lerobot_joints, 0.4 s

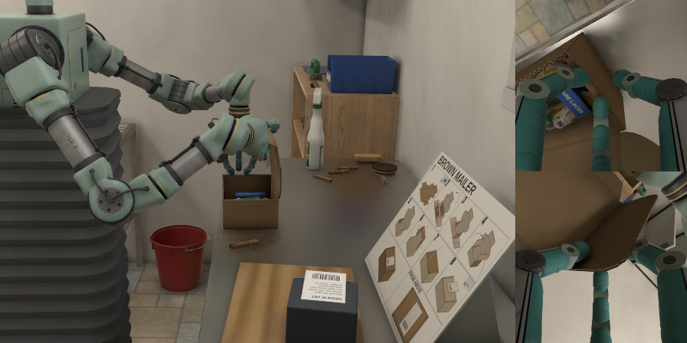R joints 30 23 -14 101 103 -74 -35, 573 -73 1119, 41 88 -23, -13 31 94, 31, tips 0 -23 146, 21 14 147, -20 11 147. L joints 55 24 -55 93 108 -131 13, 515 118 975, 0 -8 -100, 0 100 -8, 29, tips 0 23 147, 20 -11 147, -20 -11 147. Torso joints 499. Base. Camera 455 -1550 1487, 6 95 -30, 100 -6 2
{"right_j1.pos": 30.2, "right_j2.pos": 22.8, "right_j3.pos": -14.1, "right_j4.pos": 100.6, "right_j5.pos": 102.7, "right_j6.pos": -74.0, "right_j7.pos": -34.8, "right_grip.pos": 22, "right_thumb_x.pos": 0.0, "right_thumb_y.pos": -23.1, "right_thumb_z.pos": 146.3, "right_index_x.pos": 20.7, "right_index_y.pos": 13.7, "right_index_z.pos": 146.8, "right_middle_x.pos": -20.0, "right_middle_y.pos": 11.1, "right_middle_z.pos": 146.6, "left_j1.pos": 55.3, "left_j2.pos": 23.5, "left_j3.pos": -55.3, "left_j4.pos": 92.9, "left_j5.pos": 107.9, "left_j6.pos": -131.2, "left_j7.pos": 12.7, "left_grip.pos": 21, "left_thumb_x.pos": 0.0, "left_thumb_y.pos": 22.6, "left_thumb_z.pos": 146.6, "left_index_x.pos": 20.0, "left_index_y.pos": -11.5, "left_index_z.pos": 146.9, "left_middle_x.pos": -19.5, "left_middle_y.pos": -11.4, "left_middle_z.pos": 147.0, "t1.pos": 499.3, "forward.pos": 0.0, "left.pos": 0.0, "turn_left.pos": 0.0}

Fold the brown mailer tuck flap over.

{"right_j1.pos": 20.6, "right_j2.pos": 13.4, "right_j3.pos": -3.8, "right_j4.pos": 97.4, "right_j5.pos": 107.4, "right_j6.pos": -70.6, "right_j7.pos": -78.8, "right_grip.pos": 20, "right_thumb_x.pos": 0.0, "right_thumb_y.pos": -21.3, "right_thumb_z.pos": 145.7, "right_index_x.pos": 21.7, "right_index_y.pos": 4.7, "right_index_z.pos": 145.8, "right_middle_x.pos": -20.4, "right_middle_y.pos": 11.2, "right_middle_z.pos": 146.8, "left_j1.pos": 54.8, "left_j2.pos": 23.2, "left_j3.pos": -55.3, "left_j4.pos": 92.4, "left_j5.pos": 107.1, "left_j6.pos": -131.1, "left_j7.pos": 12.3, "left_grip.pos": 22, "left_thumb_x.pos": 0.0, "left_thumb_y.pos": 23.5, "left_thumb_z.pos": 147.3, "left_index_x.pos": 20.0, "left_index_y.pos": -13.3, "left_index_z.pos": 147.9, "left_middle_x.pos": -20.5, "left_middle_y.pos": -13.6, "left_middle_z.pos": 147.1, "t1.pos": 500.0, "forward.pos": 0.0, "left.pos": 0.1, "turn_left.pos": 0.0}
